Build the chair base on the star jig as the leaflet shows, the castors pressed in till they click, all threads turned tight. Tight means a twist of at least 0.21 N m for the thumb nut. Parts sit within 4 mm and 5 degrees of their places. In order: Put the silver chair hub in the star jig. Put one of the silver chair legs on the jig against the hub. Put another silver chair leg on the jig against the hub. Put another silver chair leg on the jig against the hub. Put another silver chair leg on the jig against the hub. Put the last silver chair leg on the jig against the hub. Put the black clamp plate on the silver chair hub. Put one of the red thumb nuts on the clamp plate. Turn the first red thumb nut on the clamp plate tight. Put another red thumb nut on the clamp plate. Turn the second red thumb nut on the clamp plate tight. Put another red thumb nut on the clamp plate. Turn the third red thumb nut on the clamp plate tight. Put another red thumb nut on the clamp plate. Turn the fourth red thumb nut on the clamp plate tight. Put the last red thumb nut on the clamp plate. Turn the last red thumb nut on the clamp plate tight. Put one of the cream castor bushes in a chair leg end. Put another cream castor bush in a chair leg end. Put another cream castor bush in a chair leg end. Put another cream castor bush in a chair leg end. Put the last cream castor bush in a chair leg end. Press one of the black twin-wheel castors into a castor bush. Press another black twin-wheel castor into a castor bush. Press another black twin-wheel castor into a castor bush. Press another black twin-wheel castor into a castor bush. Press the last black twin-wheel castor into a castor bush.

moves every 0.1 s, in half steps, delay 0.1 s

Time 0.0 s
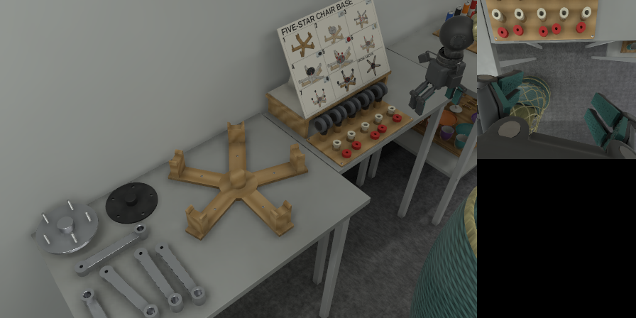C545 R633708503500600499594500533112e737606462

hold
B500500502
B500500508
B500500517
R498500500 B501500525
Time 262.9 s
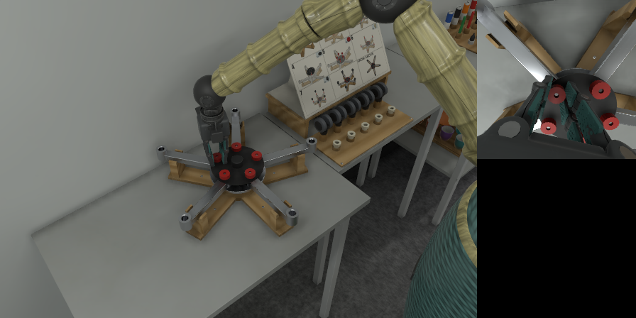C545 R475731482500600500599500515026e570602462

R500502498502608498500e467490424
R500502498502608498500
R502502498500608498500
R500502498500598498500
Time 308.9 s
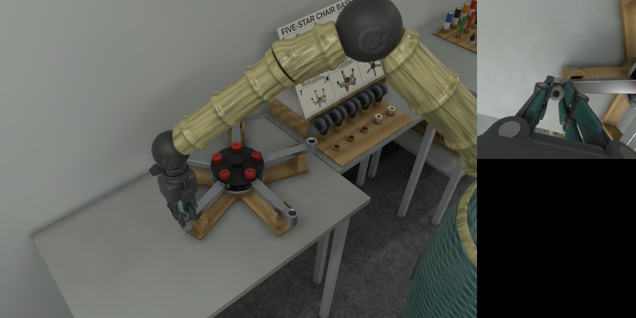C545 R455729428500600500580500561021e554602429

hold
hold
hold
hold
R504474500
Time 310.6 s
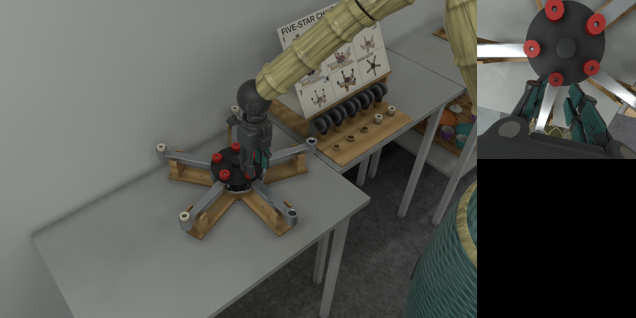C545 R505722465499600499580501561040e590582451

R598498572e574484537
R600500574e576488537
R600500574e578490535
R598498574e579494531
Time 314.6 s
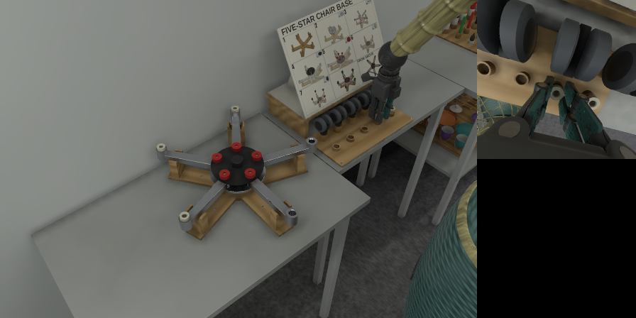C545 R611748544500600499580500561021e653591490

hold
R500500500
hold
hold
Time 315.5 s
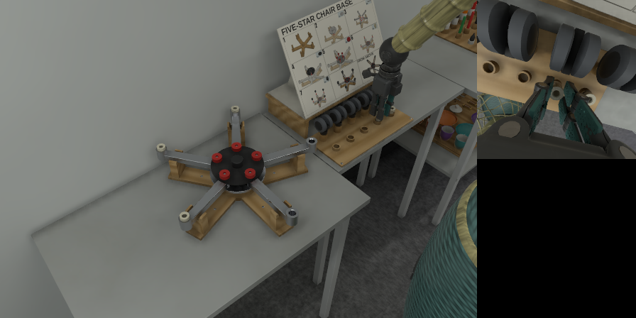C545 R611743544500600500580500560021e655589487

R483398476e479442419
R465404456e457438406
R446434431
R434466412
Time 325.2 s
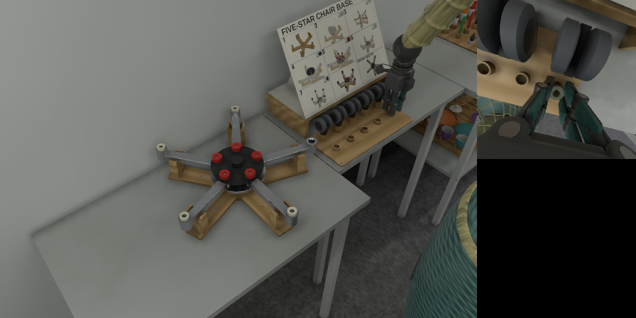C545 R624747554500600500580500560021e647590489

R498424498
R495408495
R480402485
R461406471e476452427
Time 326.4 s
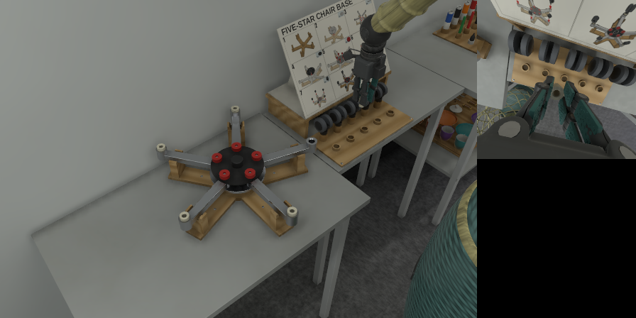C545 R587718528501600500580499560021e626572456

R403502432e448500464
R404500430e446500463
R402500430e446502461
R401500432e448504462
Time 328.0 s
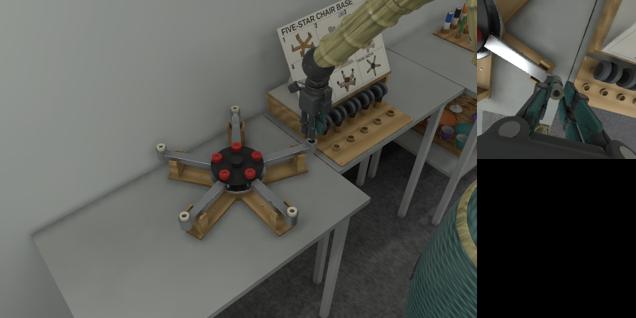C545 R546722498501600502580498560021e598573437

R500518500
R500522500
R500520498
R500520500
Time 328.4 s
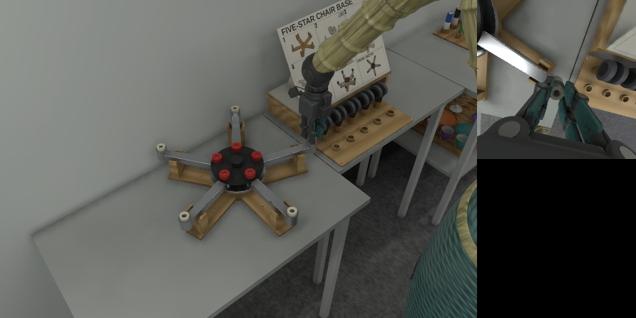C545 R547726497502600502580497560021e595575437

R500514500
R500508500
hold
hold
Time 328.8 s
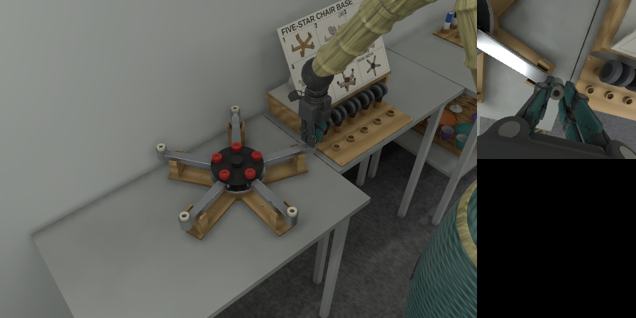C545 R546729497501600502580497560021e593576439

R500500500500500500513
hold
hold
hold
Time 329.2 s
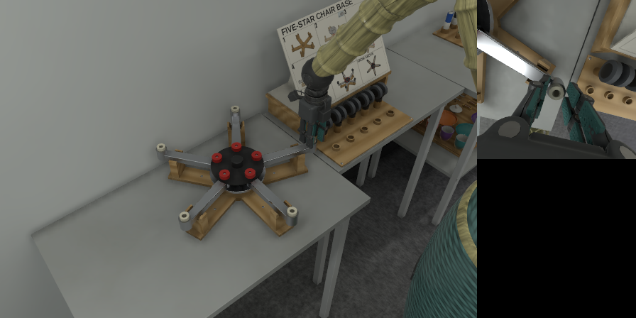C545 R546729498501600502580497560034e593576439

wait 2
R500480500
R505462505502500500518
R523462531505500505500
R541476561509500507500
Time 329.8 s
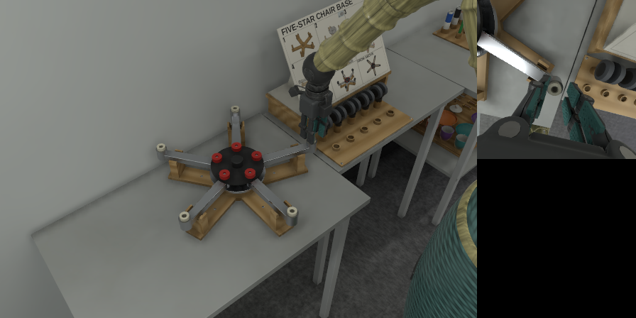C545 R547724499501600504580497560037e596574437

R555492581511500509500
R558500585511498511500
R550508572509498511500
R538520555507500509500
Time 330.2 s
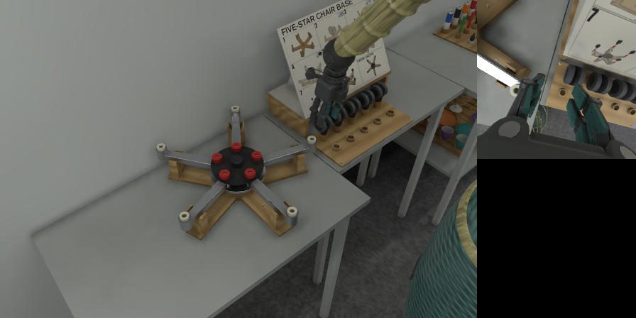C545 R559722516493599510579499561052e607572445

R522530533505500505500
R509530513
R502518502
hold
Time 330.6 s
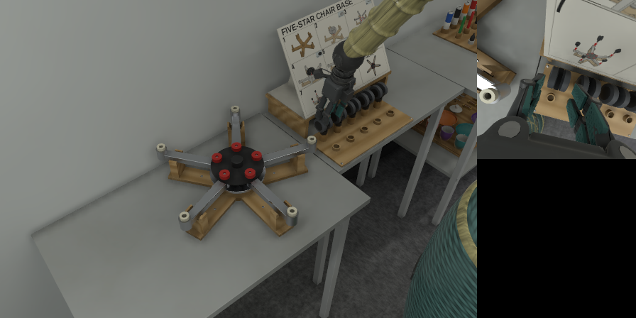C545 R563728522490599513579500561052e611575455

hold
R500500498
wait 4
R500500498
hold
hold
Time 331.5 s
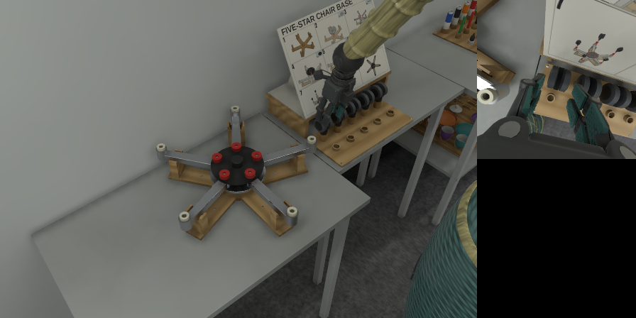C545 R563728522490599513579500561052e611575455

hold
R495516505500502500500
R490534513
R493544511
R498544504
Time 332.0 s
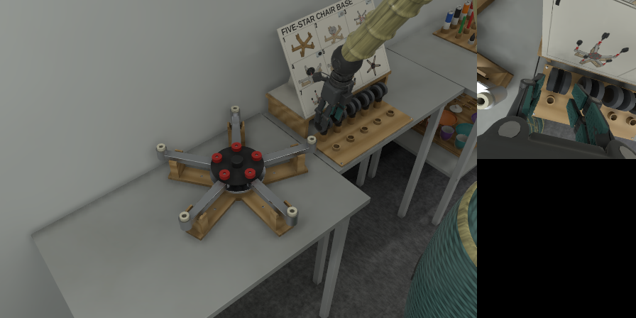C545 R562732523490599513580500560052e608577458

R500538498
R500534498
R500522498
hold
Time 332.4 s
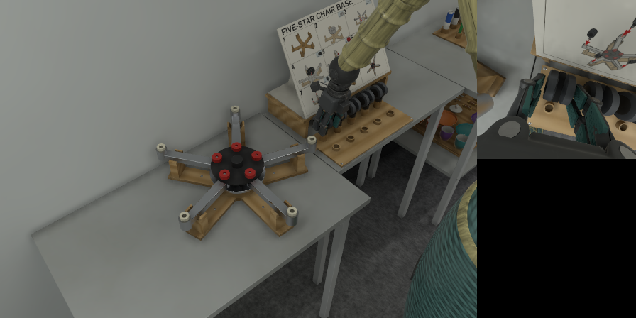C545 R562741524490599513580500560052e604581464

R500498498
R500498498500500500479
R500500500
hold
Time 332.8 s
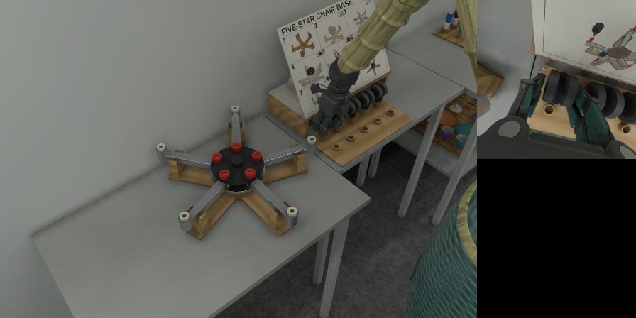C545 R562742524490599513580500560042e604582464

hold
hold
hold
R500476500
R500452500
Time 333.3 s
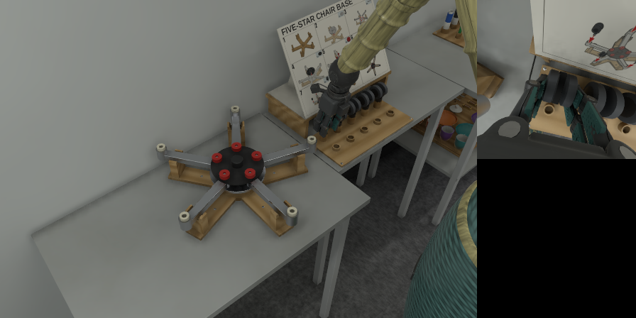C545 R562742524490599513580500560041e604582464

R498428498
R496414496
R483402490500498500500
R464400482500494500500
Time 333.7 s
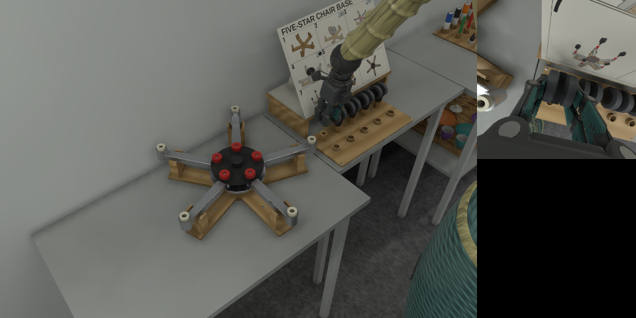C545 R562728524490599513580500560041e610575455

R436422464500490500500
R411452451500486500500
R399480448500484500500
R393496449500484500500
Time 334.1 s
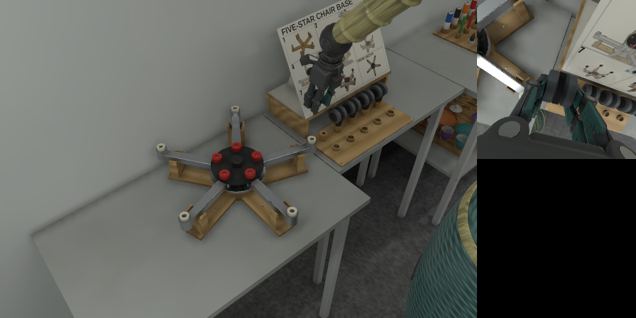C545 R549711517489599513575500566041e610570442

R390500457500484502500
R383500464500484502500e442522495
R382502474498484502500e437528501
R382502480500484502500e439530509
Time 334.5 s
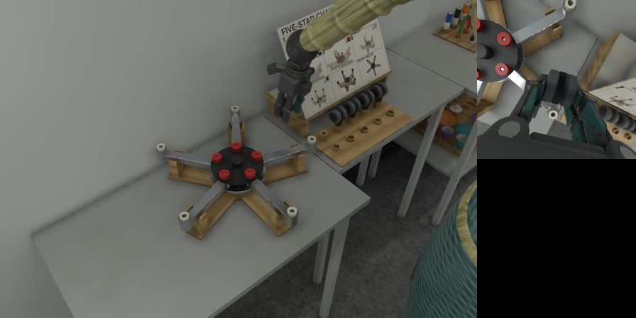C545 R525710507488599512567499574041e598574438

R381500484500484502500e442532513
R381500484500484502500
R381500484500484502500
R381500484500482502500
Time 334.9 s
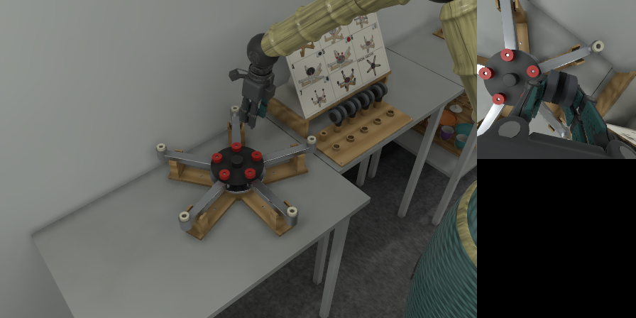C545 R499710503487599510557500582041e584581440

R381500484500482502500
R381500484500484502500
R381502484502484502500
R381502484502484502500
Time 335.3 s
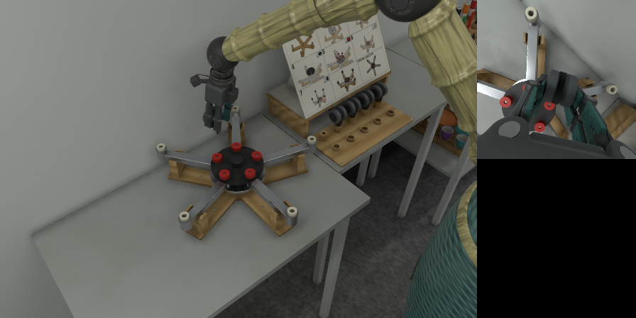C545 R473710499486599507546500589041e570591442

R383500484500484502500
R385500486500484502500
R395502488500486504500
R413504488500488504500
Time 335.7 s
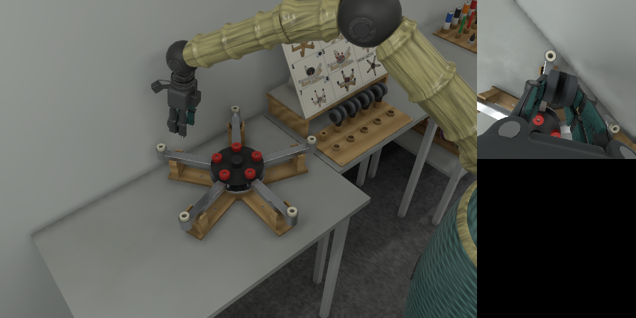C545 R447711496485599505535500594041e556606444

R442514493502492502500
R470522498502496502500
R490516501
hold
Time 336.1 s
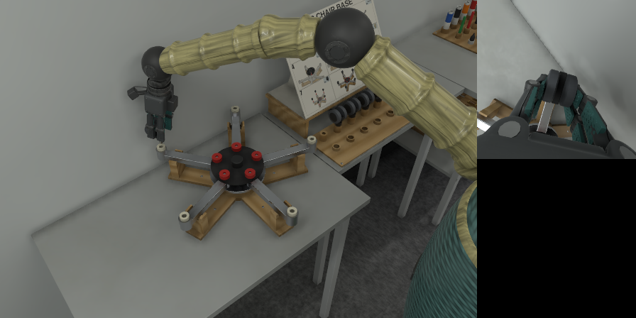C545 R433714494484599505529500596041e547616446

R502498500
hold
hold
R498500502
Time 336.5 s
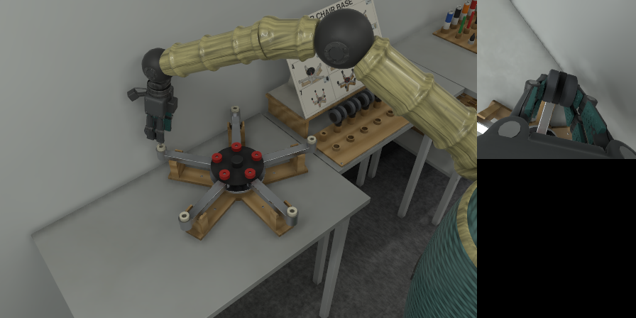C545 R433714494483599505529500596041e547617446

R498502502
R500508502
R500514500
R500518500
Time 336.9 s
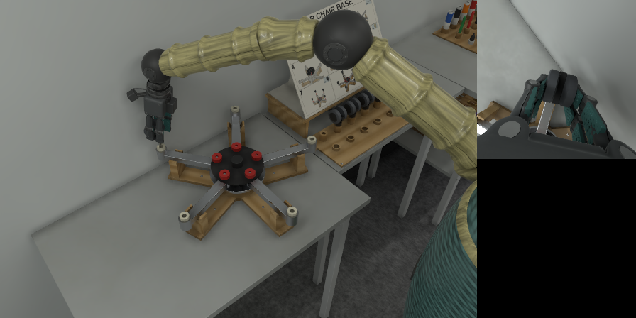C545 R433715494484599505529500596041e547617447

R500522500
R500524500
R502522500
R502512500
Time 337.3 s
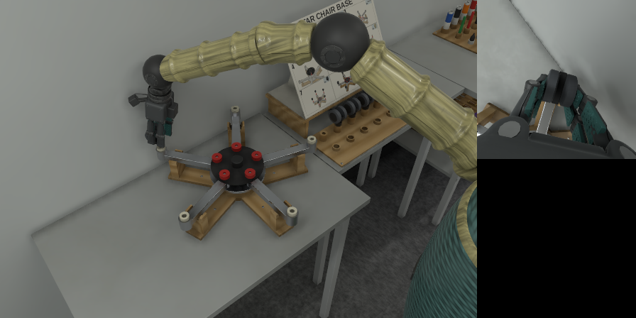C545 R433721494484599505529500596041e545620447

hold
hold
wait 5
R500508500
R500516500
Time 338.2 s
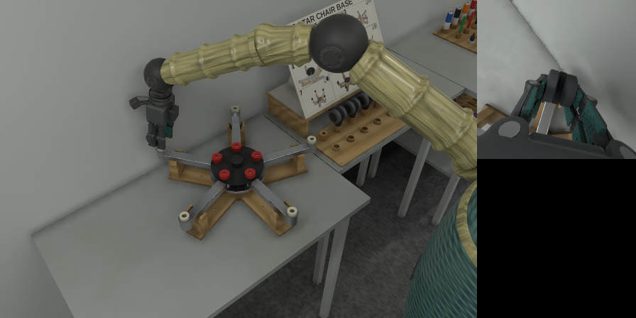C545 R433722494483599505529500596041e545620447

R500522500
R500530500
hold
R500530502
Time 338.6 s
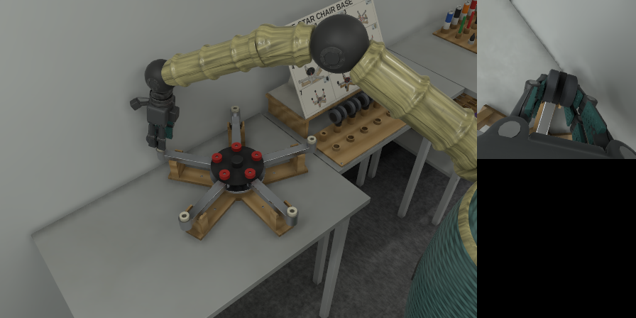C545 R433723494483598505529500596041e545620448

hold
hold
R500512502
R500496500
R502494500
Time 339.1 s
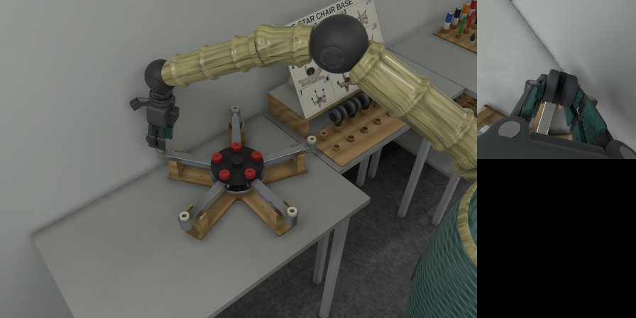C545 R433723494483598505529500596041e546620447

hold
hold
R502494502498502498510
R500494502498502498509
R500496500
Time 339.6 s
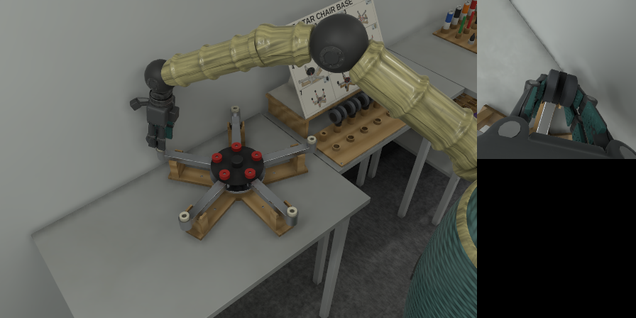C545 R433722495483598505530500596046e546620447

hold
hold
hold
hold
